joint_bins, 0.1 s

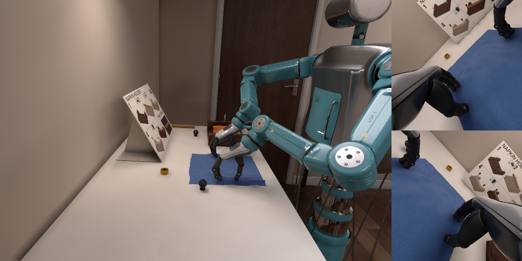R joints 83 28 -112 106 30 -66 97, 478 -92 17, -1 -1 -100, 100 7 -1, 45, tips 15 17 124, 21 76 125, 4 76 126. L joints 42 31 -62 108 15 -78 59, 478 114 17, 0 0 -100, -100 7 0, 44, tips 15 -18 124, 21 -76 125, 4 -76 125. Torso joints 347. Base. Camera 606 911 436, -1 -95 -30, -100 -1 4

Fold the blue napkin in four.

127 128 128 126 128 129 128 119 128 128 128 128 128 128 128 128 128 128 127 128 126 128 129 128 117 128 128 128 128 128 128 128 128 128 128 128 128 128
